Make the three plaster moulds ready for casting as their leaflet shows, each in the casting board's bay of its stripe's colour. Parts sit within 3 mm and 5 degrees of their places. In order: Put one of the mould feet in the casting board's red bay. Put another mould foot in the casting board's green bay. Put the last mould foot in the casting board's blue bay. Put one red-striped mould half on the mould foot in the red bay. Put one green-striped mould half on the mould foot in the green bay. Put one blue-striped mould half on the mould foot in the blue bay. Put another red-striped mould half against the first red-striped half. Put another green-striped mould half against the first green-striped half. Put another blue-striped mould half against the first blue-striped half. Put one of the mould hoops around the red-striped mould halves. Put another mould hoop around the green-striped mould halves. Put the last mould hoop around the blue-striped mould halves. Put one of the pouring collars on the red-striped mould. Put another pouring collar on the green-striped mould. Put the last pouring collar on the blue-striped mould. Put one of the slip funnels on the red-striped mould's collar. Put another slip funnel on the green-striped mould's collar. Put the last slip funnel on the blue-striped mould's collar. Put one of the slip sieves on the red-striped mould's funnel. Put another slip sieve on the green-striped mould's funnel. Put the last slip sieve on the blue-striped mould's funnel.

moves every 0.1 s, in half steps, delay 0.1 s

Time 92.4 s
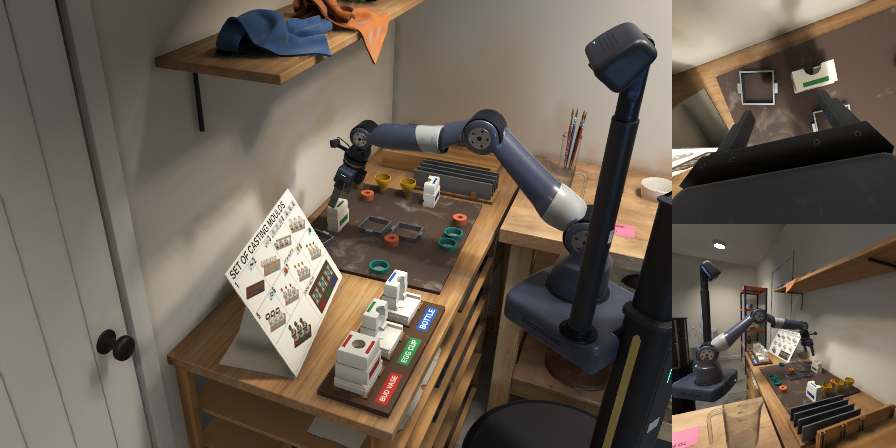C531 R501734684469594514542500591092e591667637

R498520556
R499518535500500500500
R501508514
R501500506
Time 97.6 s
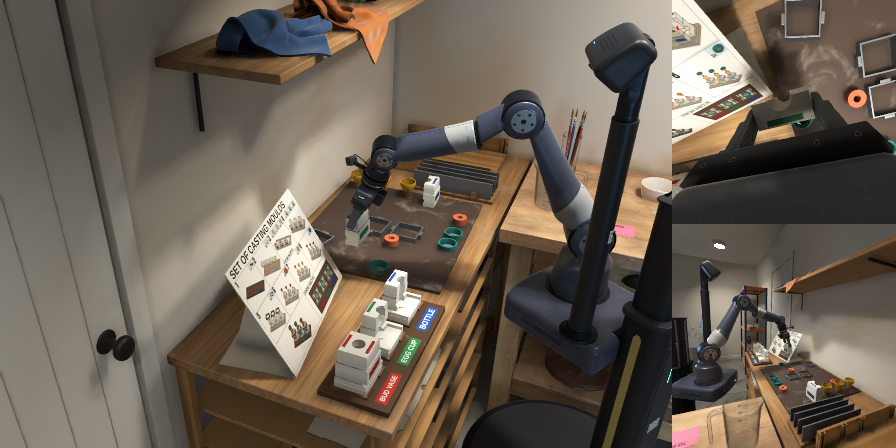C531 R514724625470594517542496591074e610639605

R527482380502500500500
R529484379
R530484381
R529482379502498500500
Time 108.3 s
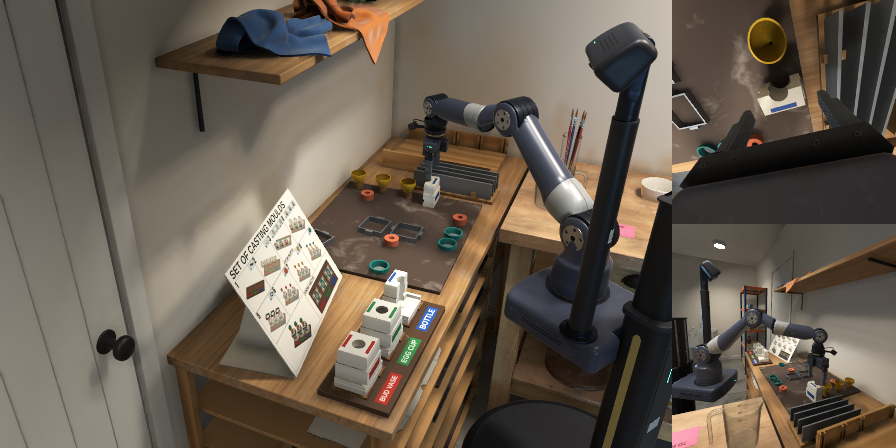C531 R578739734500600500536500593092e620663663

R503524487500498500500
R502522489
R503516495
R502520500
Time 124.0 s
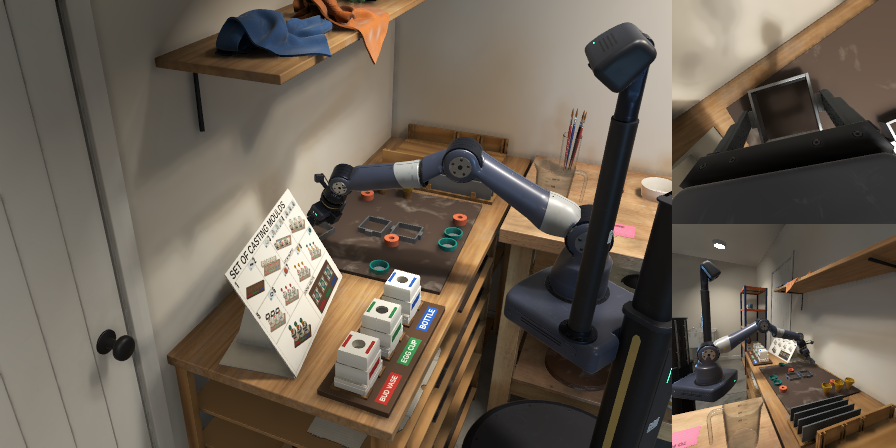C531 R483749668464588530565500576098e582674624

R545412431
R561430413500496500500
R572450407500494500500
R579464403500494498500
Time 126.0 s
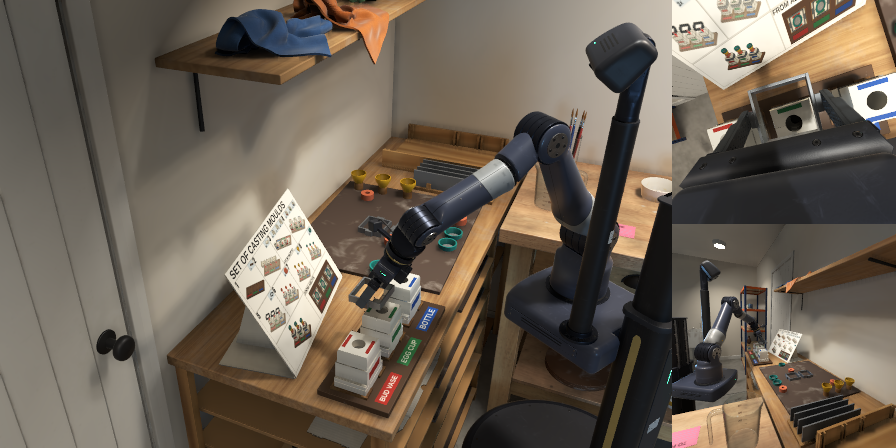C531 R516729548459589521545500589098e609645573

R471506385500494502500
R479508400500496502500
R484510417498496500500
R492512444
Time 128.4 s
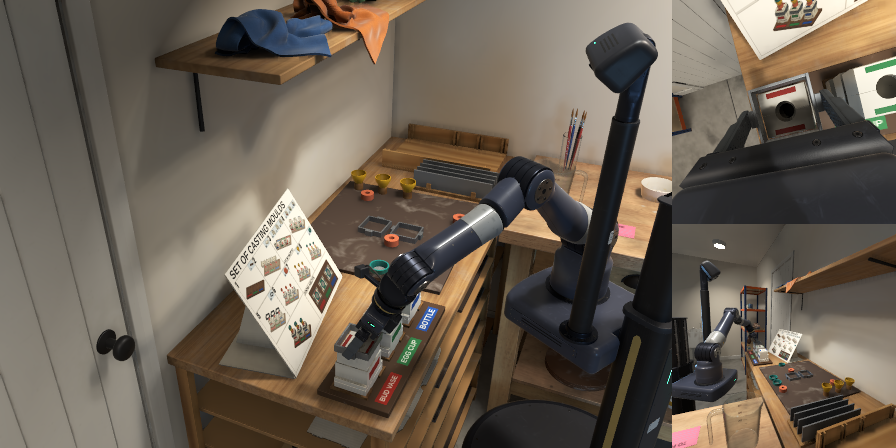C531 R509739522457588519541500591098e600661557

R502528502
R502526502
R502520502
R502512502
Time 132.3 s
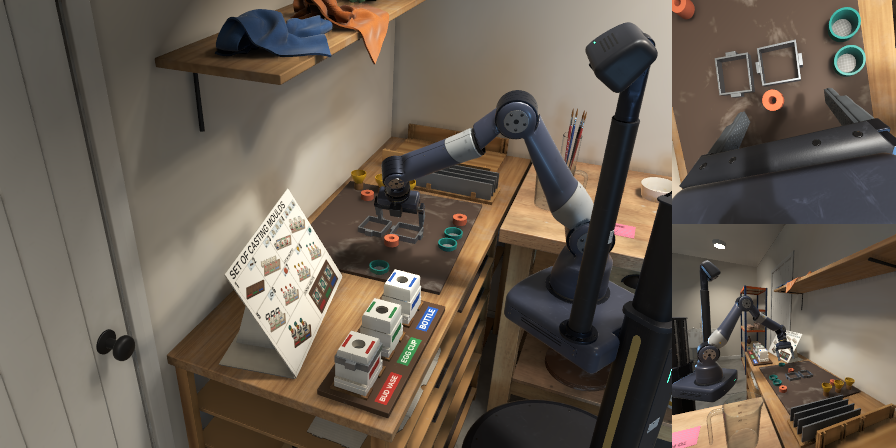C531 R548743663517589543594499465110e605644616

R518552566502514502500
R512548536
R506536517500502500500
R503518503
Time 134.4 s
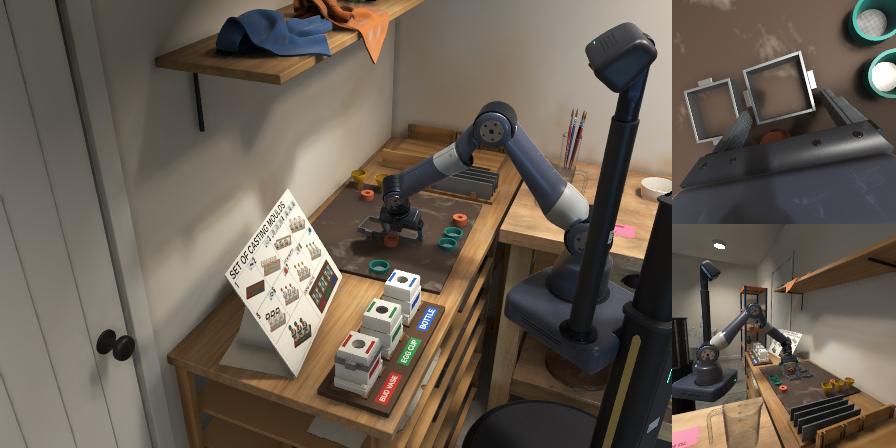C531 R551763673520588542591500458101e597654624

hold
hold
R502498502500500500460
R502500502500500500460
R504500499500500500460
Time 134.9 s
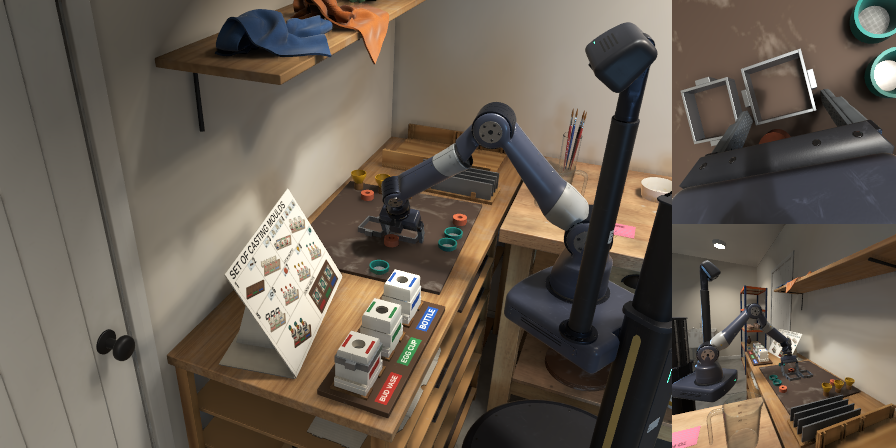C531 R551763673520588542591500458095e597654624

R504498499500500500460
R502498500500500500460
R502498500500500502490
R502498500500500502490
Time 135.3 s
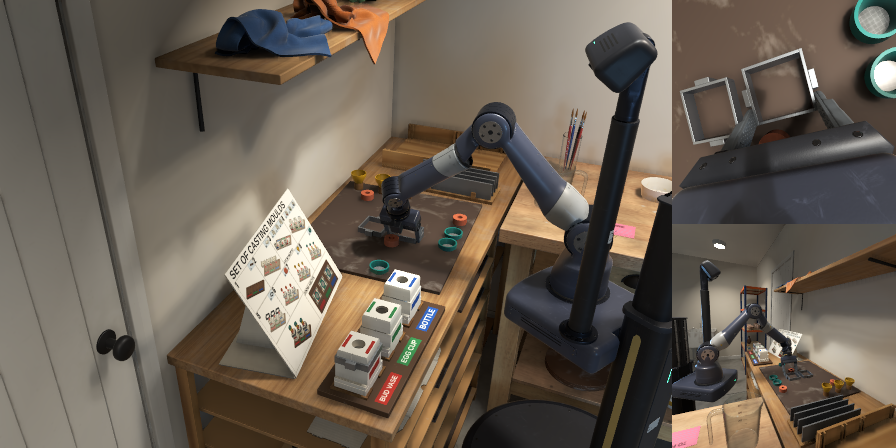C531 R551763673520588542591500458083e597654624

R502498500500500500490
hold
hold
hold
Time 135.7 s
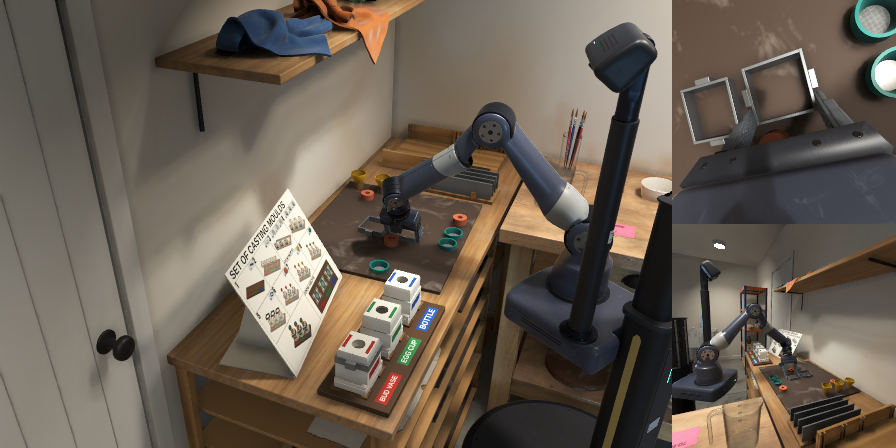C531 R551763673520588542591500458082e597654624

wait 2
R504478499
R504454499
R502424491500498500500
R497402478500494500500
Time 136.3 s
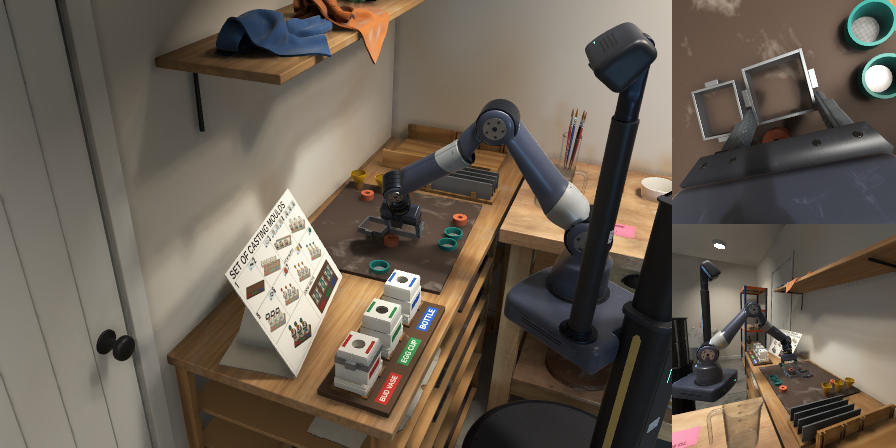C531 R551754672520588543591500458082e601649622

R493400446500488500500
R488410417500478500500
R486430395500468500500
R485448383500462500500
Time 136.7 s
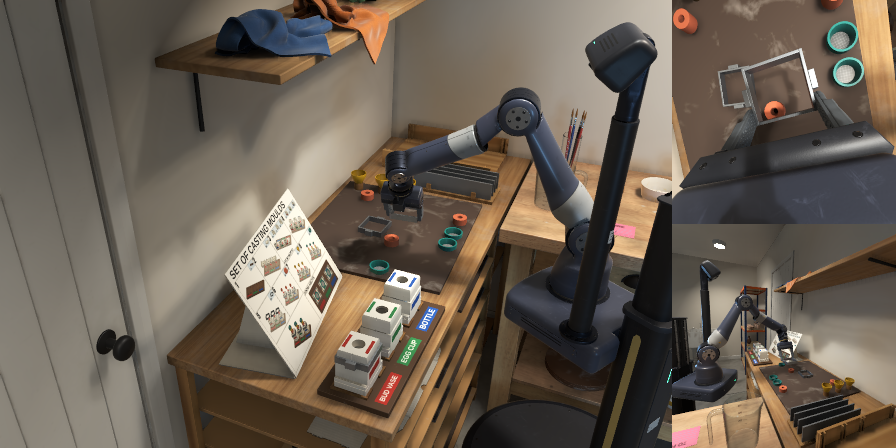C531 R549735656512588545596500474082e611640611

R482466377500458500500
R479476372500454500500
R480484369500450498500
R481490371498446498500
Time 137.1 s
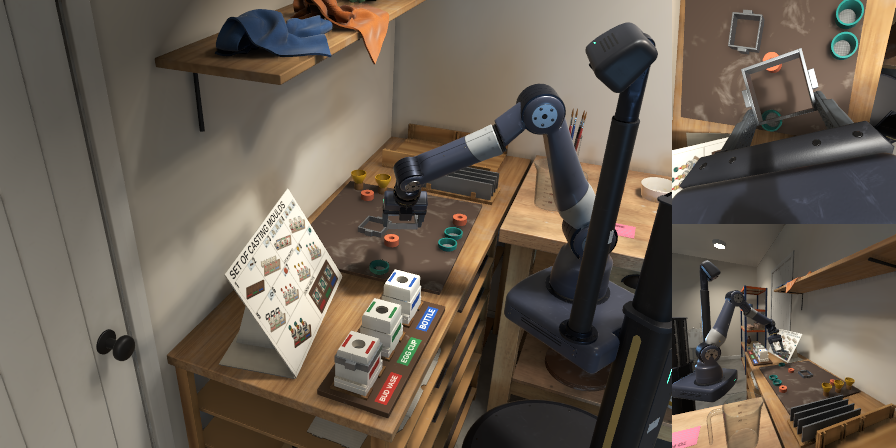C531 R544730629497588547600499507082e618635600

R478494370498440500500
R479496372498436500500
R478496370500438500500
R480496367500444500500
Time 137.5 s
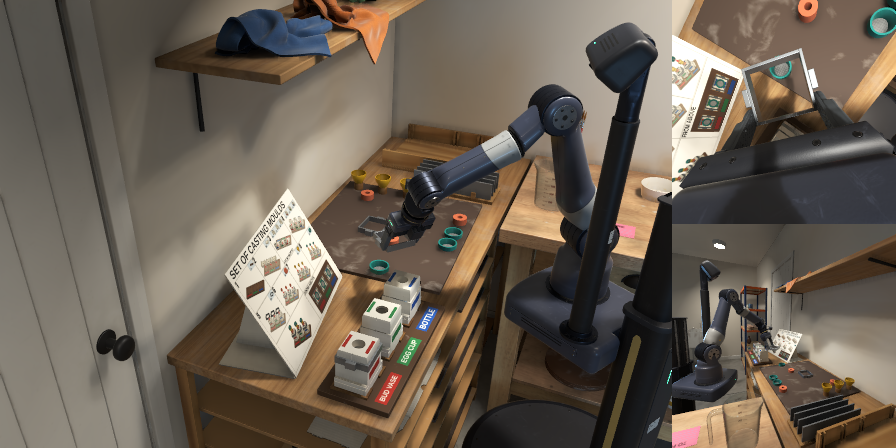C531 R539729601477588541586499551082e623633592

R480498367498448500500
R479500365498450500500
R479504365500452500500
R481506373500458500500
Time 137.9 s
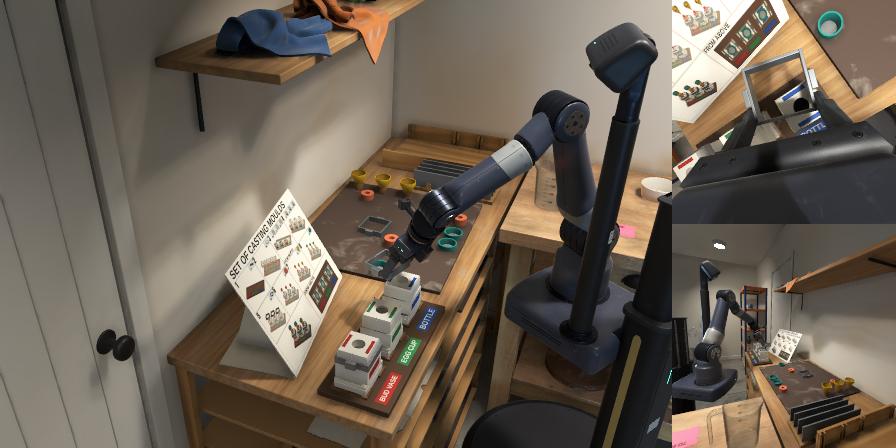C531 R534729572464588530562499579082e622634583

R486508388498466500500
R489510408498474500500
R490514437498484500500
R494516460498490500500
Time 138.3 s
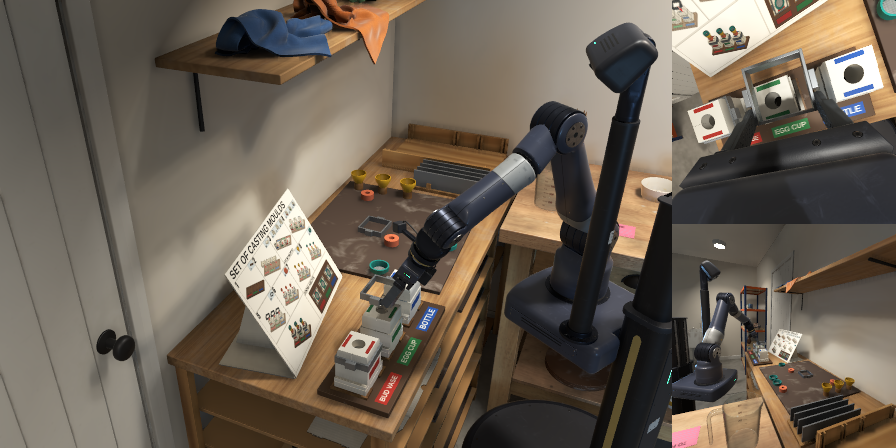C531 R531731552459589521545499589082e619638576

R498510482
hold
R500498502500500500500
hold
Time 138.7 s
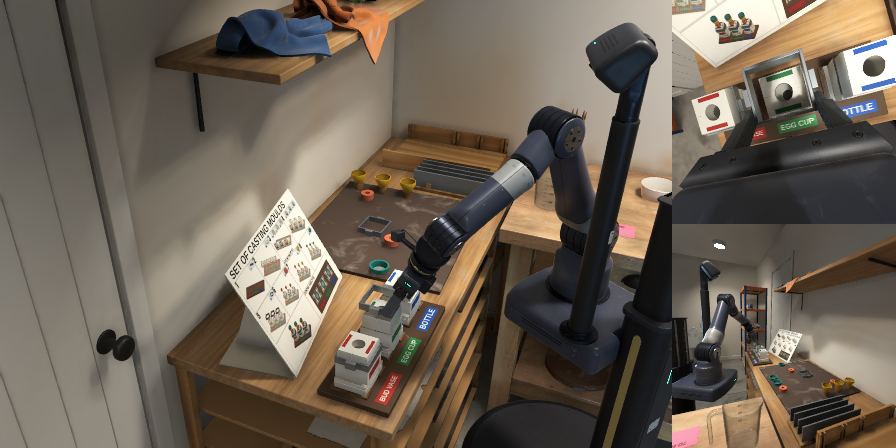C531 R531732549458589520543500590082e618639575

R502502502
R503510503
R505516503
R503516503
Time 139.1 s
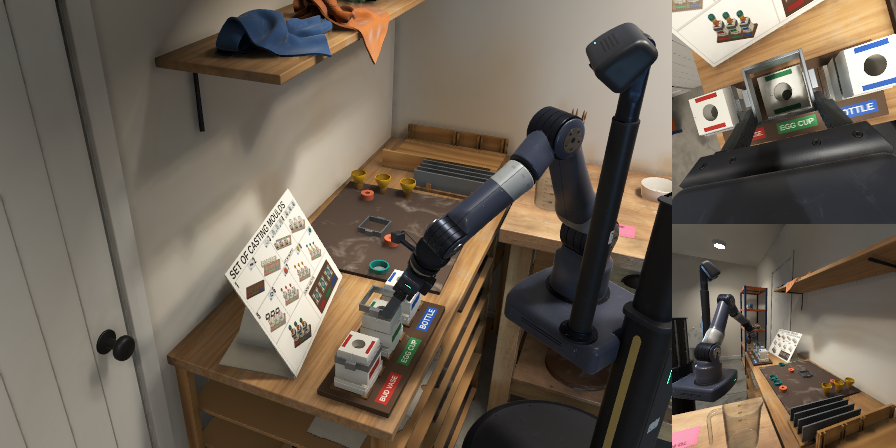C531 R531735549458589520543500590082e618639575

R502514502
R502514502
R502514502
R502520502
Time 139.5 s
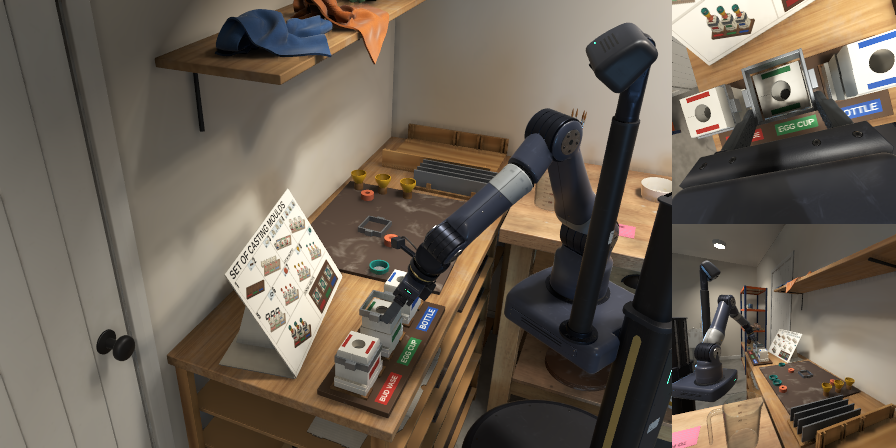C531 R531738549458589520543499590082e616640574

R502526502
R502528502
R502528502
R500520502
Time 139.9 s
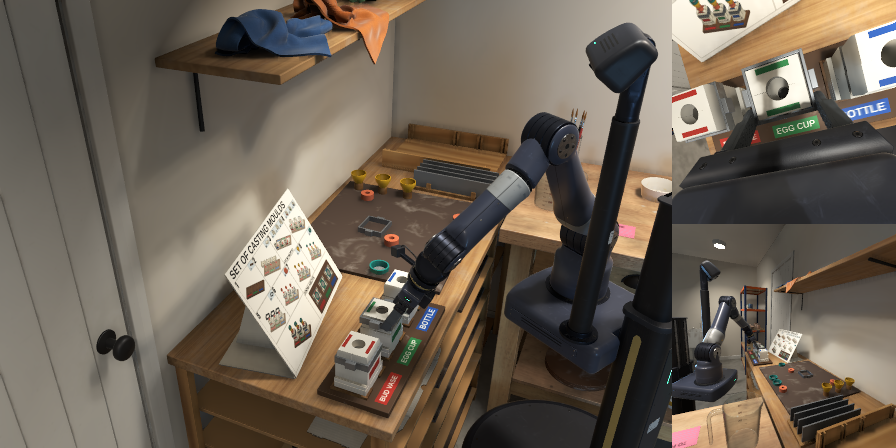C531 R531745549458589520543499590082e614642572

R500512502
hold
hold
R502500502
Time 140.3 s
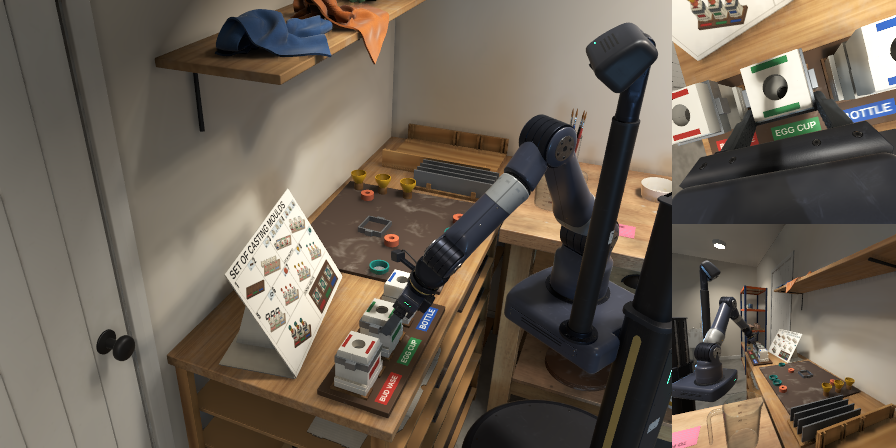C531 R531746549458588520543500590082e613642572

hold
R502502502500498500518
hold
hold
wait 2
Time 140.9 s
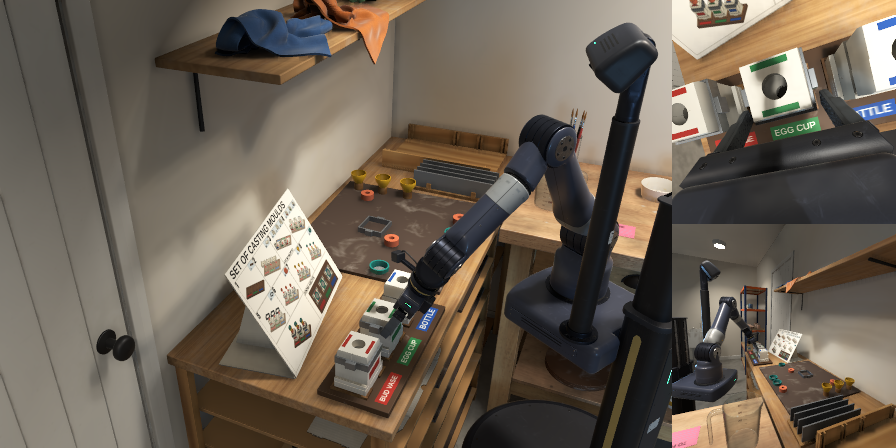C531 R531746549458588520542500591100e613642572

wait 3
R500498502
hold
R500498502
hold
hold
R502480502
R501458504
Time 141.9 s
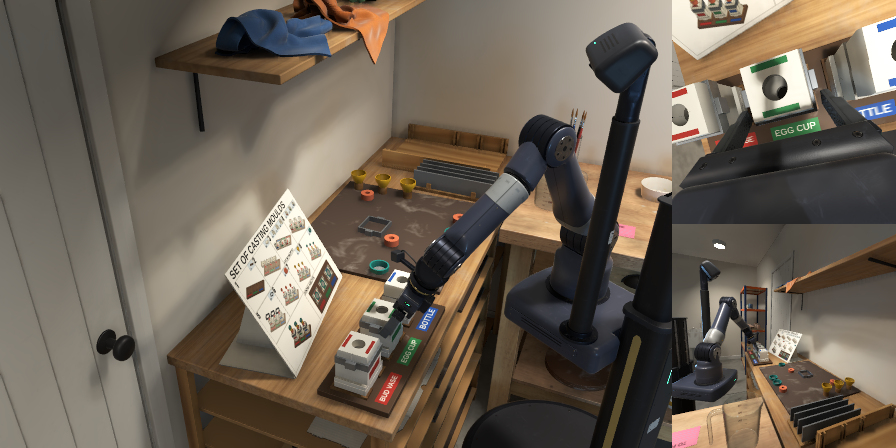C531 R531745550458588520542500591100e614642572

R502430510500502500500
R501414522500506498500
R500414555497512497500
R498430588497520495500
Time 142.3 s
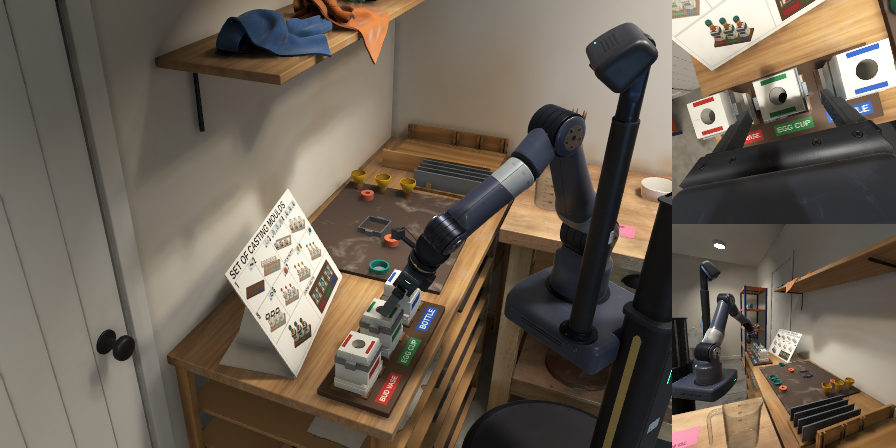C531 R531728555460589521546500589100e620637578

R500456613496528493500
R501482620494534491500
R501502629494538491500
R501512629494540491500
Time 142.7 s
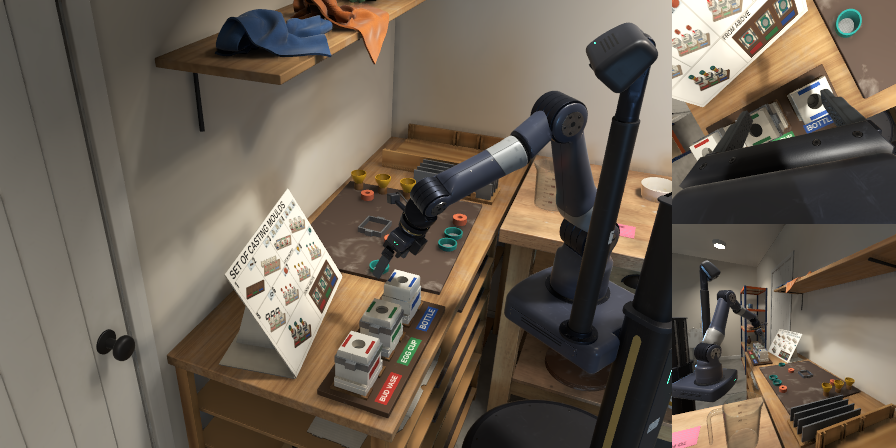C531 R531724584473593526569500573100e622634588

R503520626492542491500
R502524622490544492500
R502528622488546492500
R501530620488548492500
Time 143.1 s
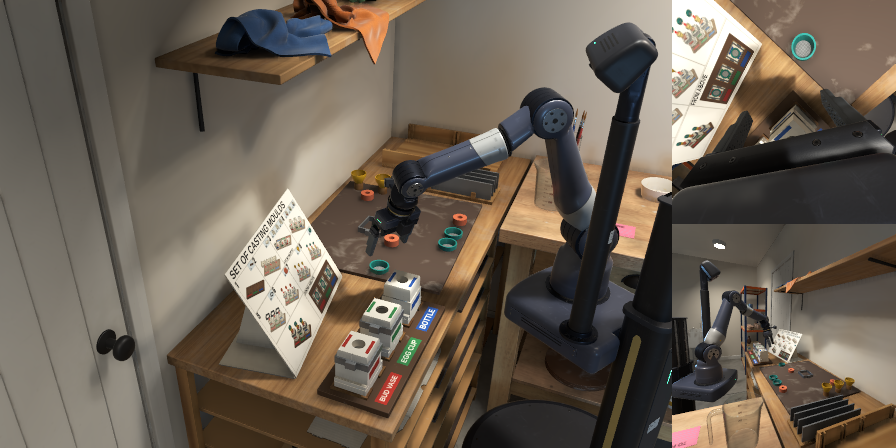C531 R531728607486596525587500550100e616636597

R503530618489550494500
R501532618487550497500
R501532620487550497500
R501530618487548499500
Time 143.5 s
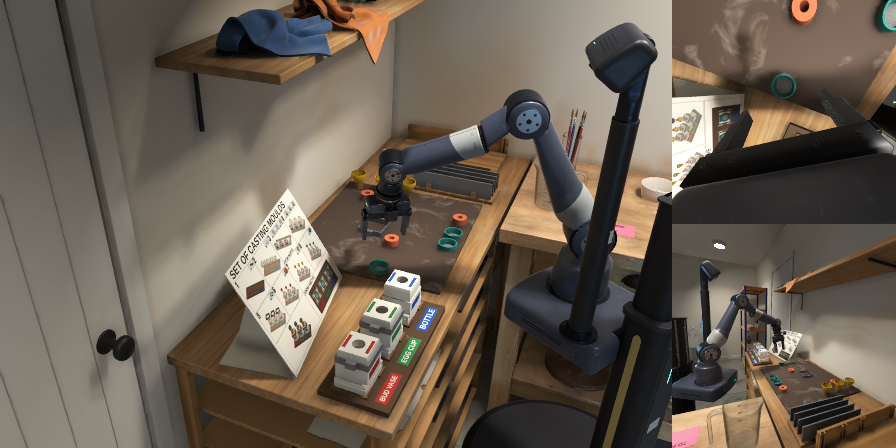C531 R531736636499599517600500510100e608641608

R501530618488546501500
R500530616488542501500
R500532616488540501500
R498532615490538502500
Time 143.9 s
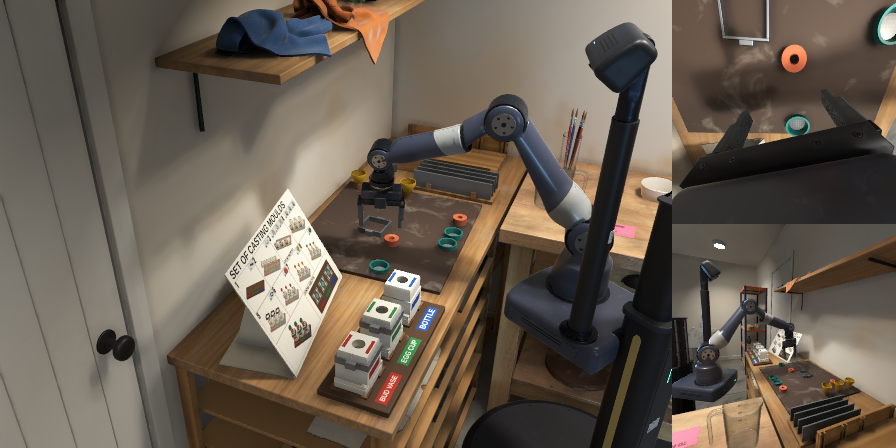C531 R531742658502600508598499481100e601650623

R497534611491534504500
R498536607493530504500
R499534592495524503500
R499530572497518503500
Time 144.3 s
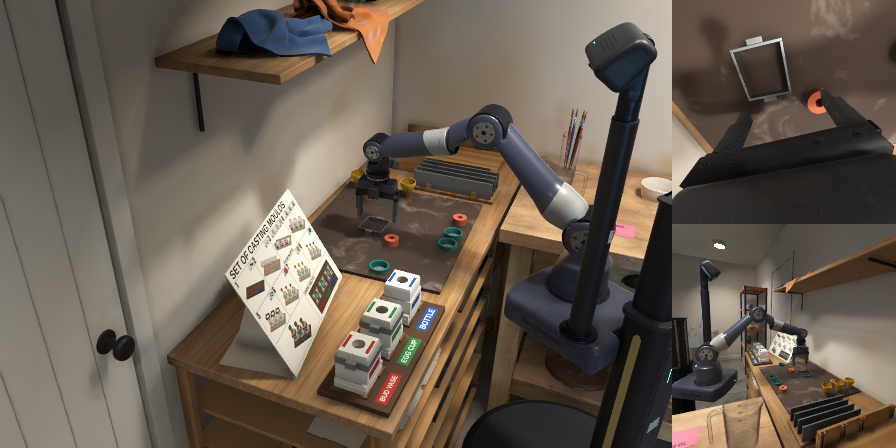C531 R530750681502600501591499459100e596662638

R500526549498512502500
R502520530
R503510514500502502500
hold
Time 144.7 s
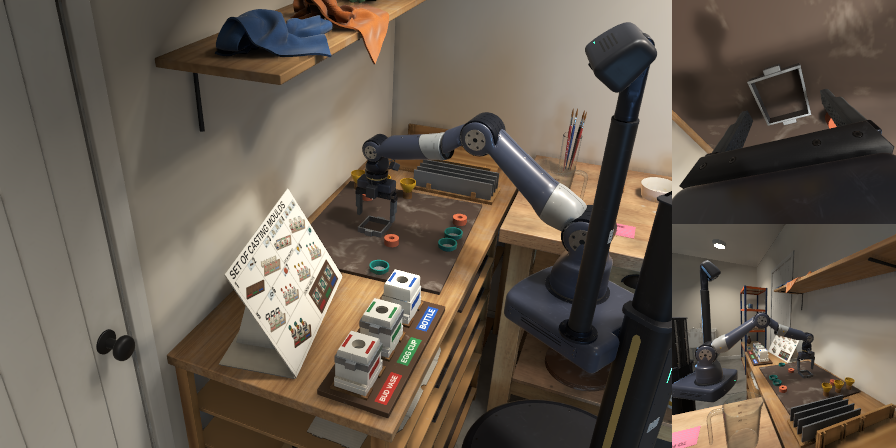C531 R530755689500600500589500454100e595668643

hold
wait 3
R503498497
hold
hold
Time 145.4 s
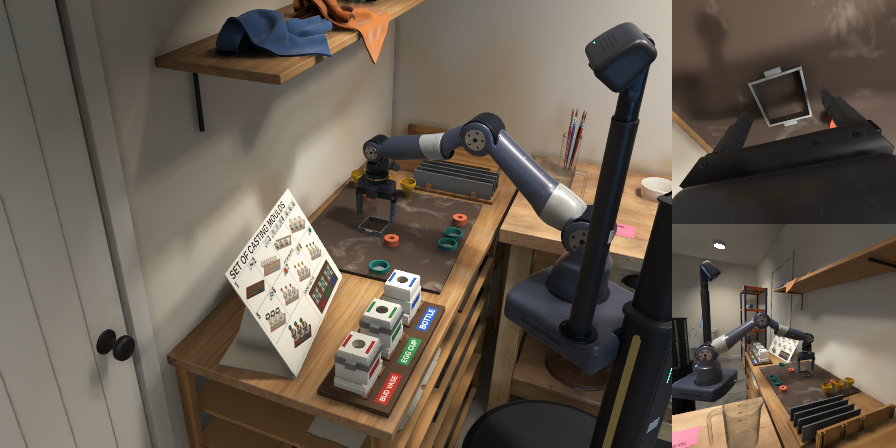C531 R530755688500600500589500454100e595667643

R502498500
hold
R502500500500500500497
R500512502500498500500
R498526502
R500534502
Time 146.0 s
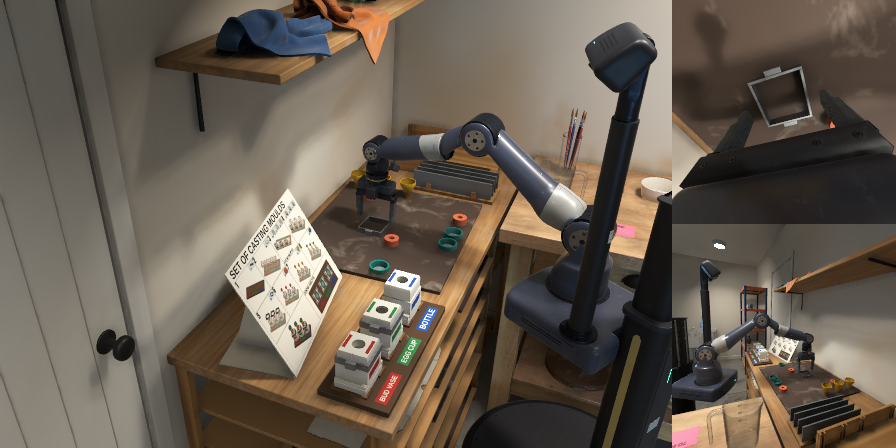C531 R530757689500600500589500455097e594669644

R502536500
R504528499
R502514500
hold
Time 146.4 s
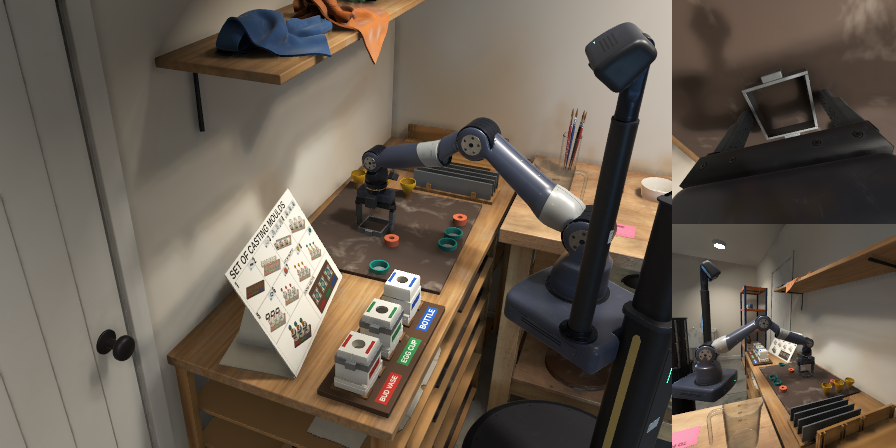C531 R529764689500600500589500455097e593672644

hold
hold
R502498500500500500460
R502498500500500500460
R504498499500500500460
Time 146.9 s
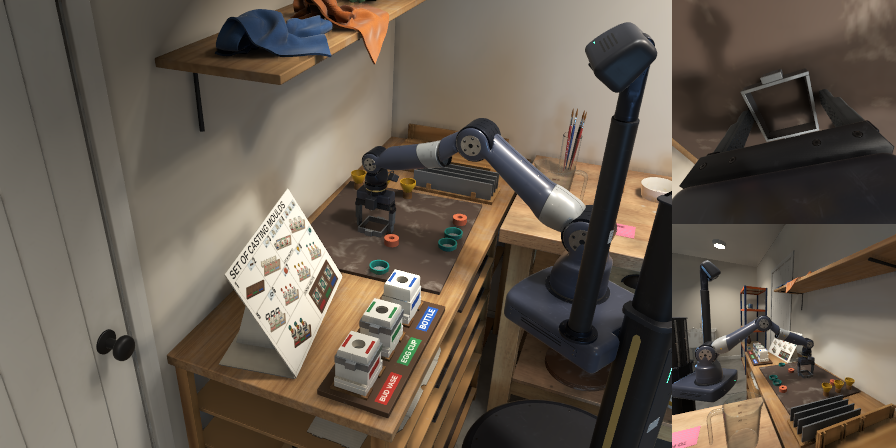C531 R529764689500600500589500455090e593672644

R504498499500500500460
R502498500500500500490
R502498500500500502490
R502498500500500502490
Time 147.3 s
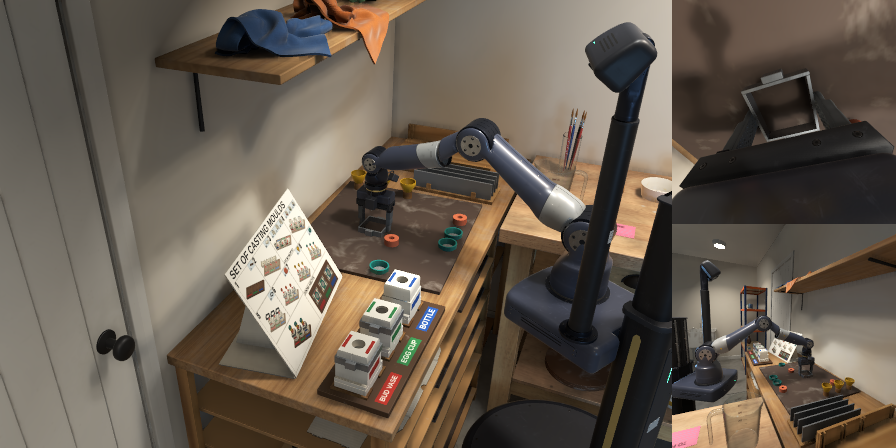C531 R529764689500600500589500455079e593672644

R504498499500500500500
hold
hold
hold
hold
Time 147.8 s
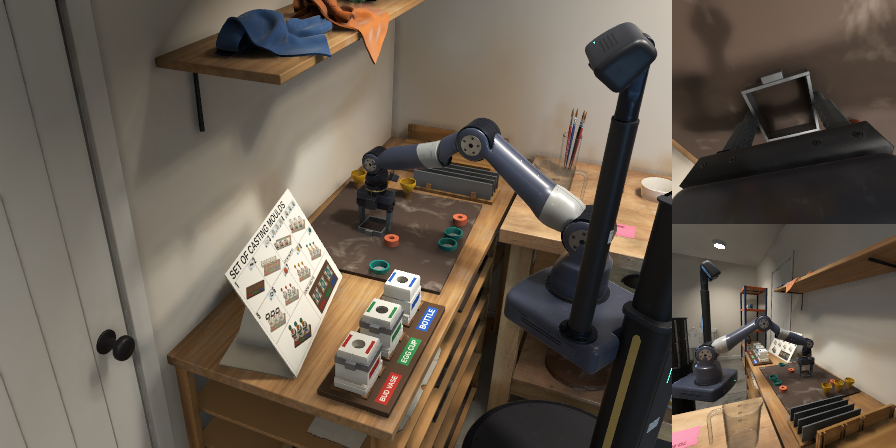C531 R530764689500600500589500455079e593672644

R502480498
R502462489
R505440468
R509430445
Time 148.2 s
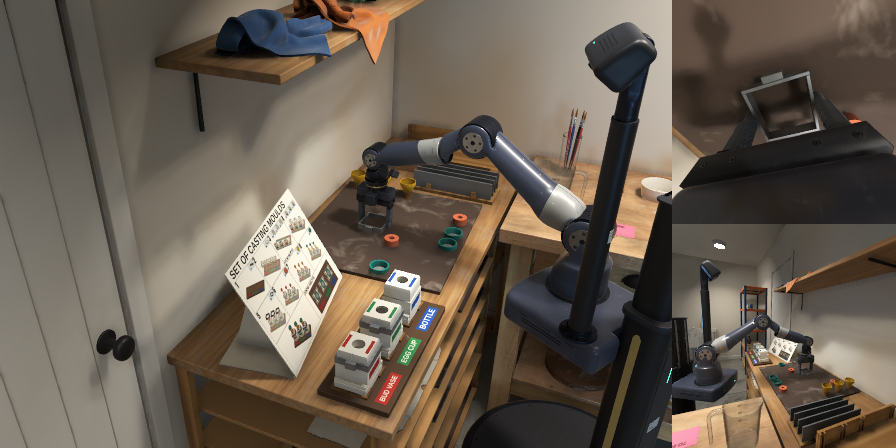C531 R530757686500600500589500455079e595667642

R510430422
R512438403
R511448391500498500500
R513458387
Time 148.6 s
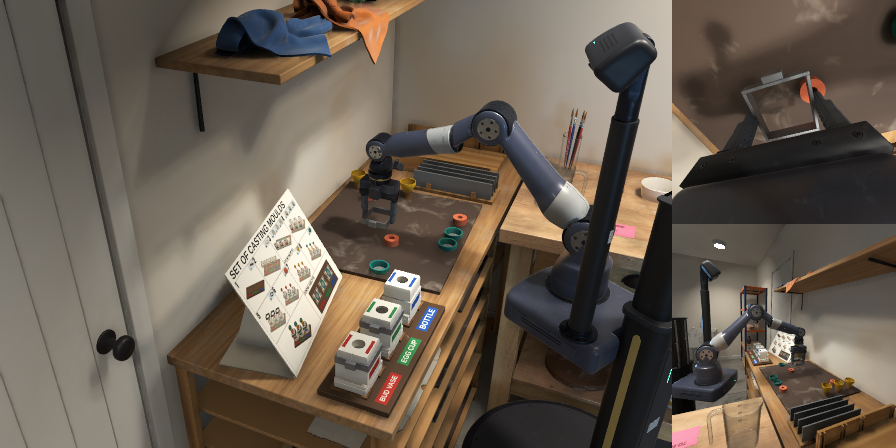C531 R531744666500600501589500455079e600653629

R514466384
R516470382
R514474383
R515476380500498498500
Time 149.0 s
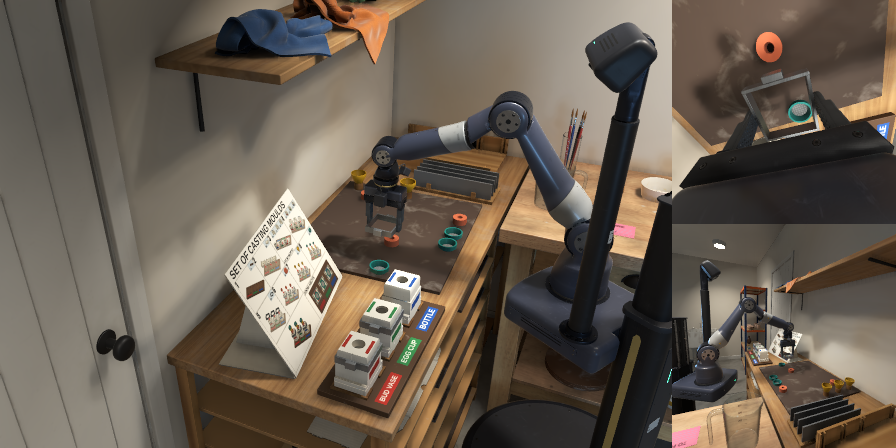C531 R534738641500600501590500455079e606643616

R515478380
R513480381
R513482381
R513484381
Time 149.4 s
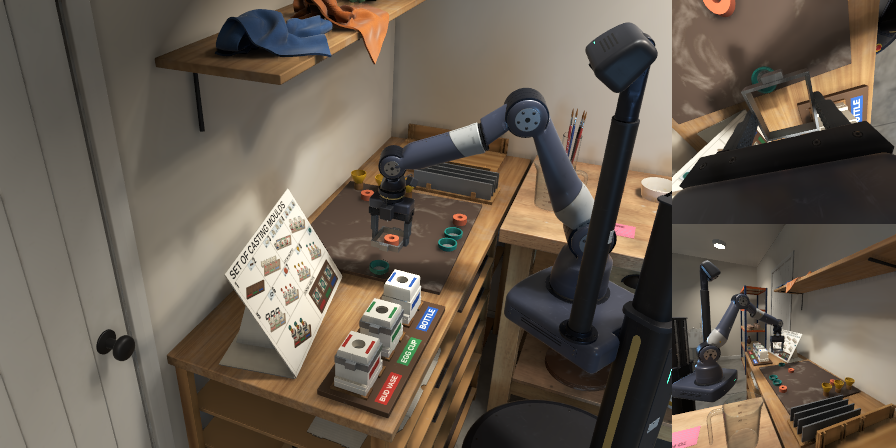C531 R536734614501600501590500456079e611639605

R514486384
R513488389
R512494403
R510500424500498500500
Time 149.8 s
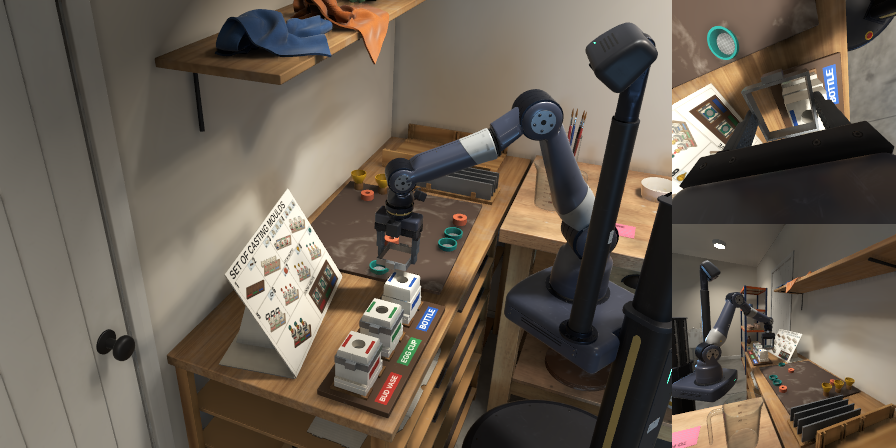C531 R539732591501600502590500456079e614637596

R507506445
R505510466
R503506485
hold
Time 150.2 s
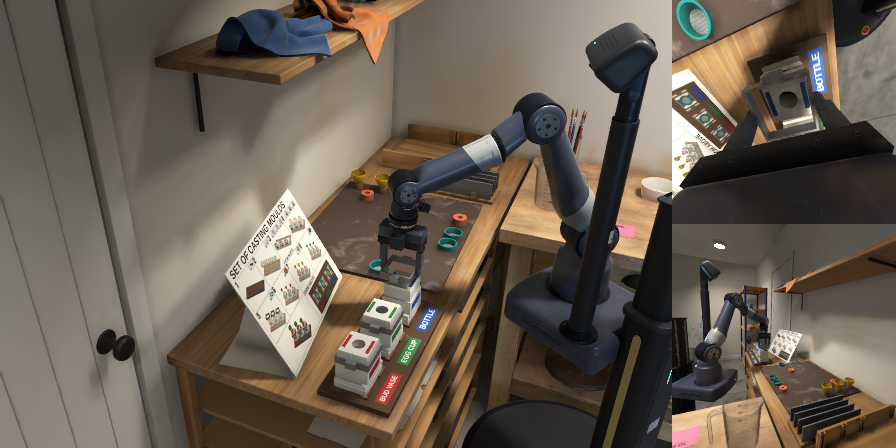C531 R539734582501600502590500457079e614638592

hold
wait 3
R500500502
hold
hold
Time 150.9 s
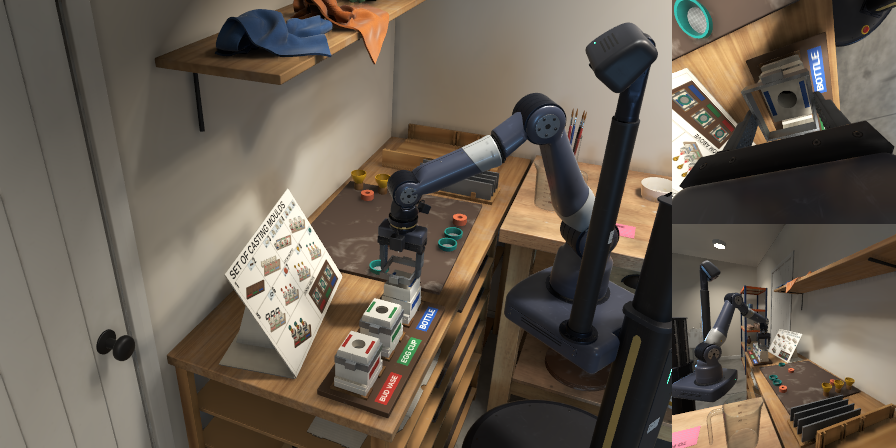C531 R539734583501600502590500457079e613638593

R502498502
hold
R502500502
R508508500498500500500
R512516497
R510516498
R504514499
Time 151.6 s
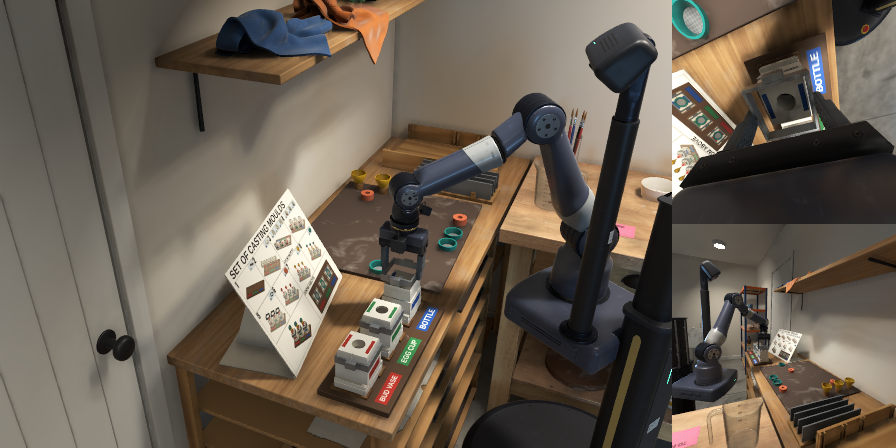C531 R541737582501600501590499457079e613638593

R502512502
R502514502
R502520502
R502526500
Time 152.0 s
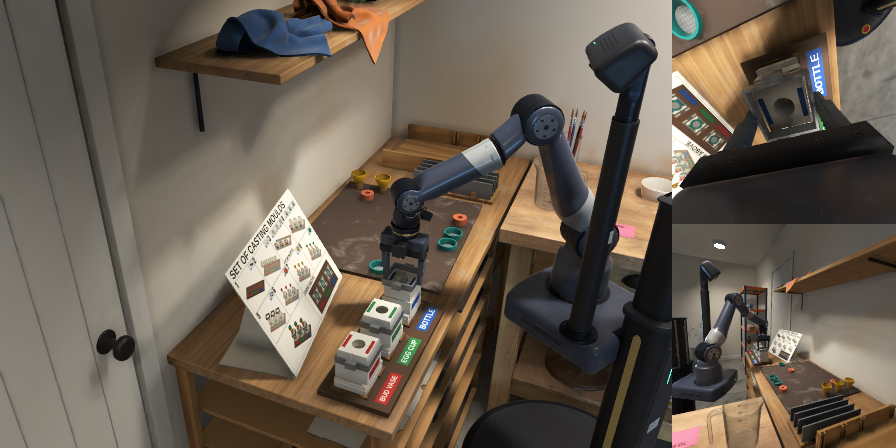C531 R541740582501600501590499457079e612639592

R502528500
R502528500
R502520502
R502510502
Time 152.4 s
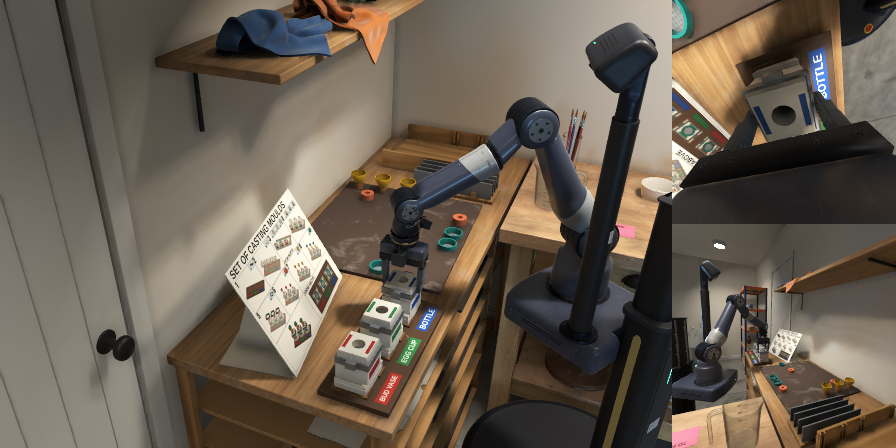C531 R541746582501600501590499457079e609640592

R502504502498500500500
hold
hold
R502502500500498500519
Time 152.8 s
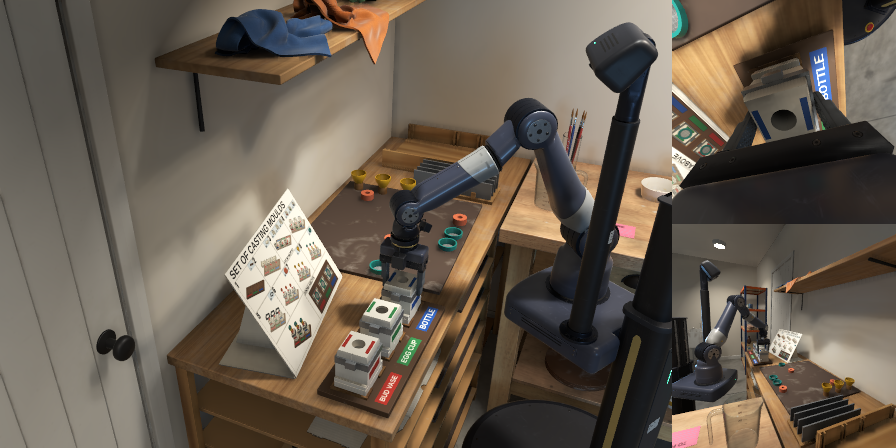C531 R541747582501600500590499457079e609640592

hold
hold
R502498502
hold
